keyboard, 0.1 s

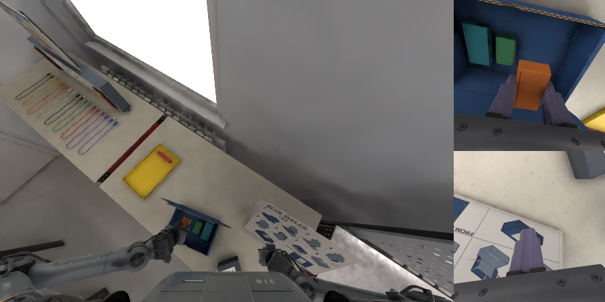R 177 811 -177, 0 100 0, -100 0 0, 0. L -217 843 -76, 9 97 22, -93 0 36, 38. Base. Head 0 69. Camera 967, 0 93 36, 100 0 0

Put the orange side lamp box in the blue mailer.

L> f11 x10
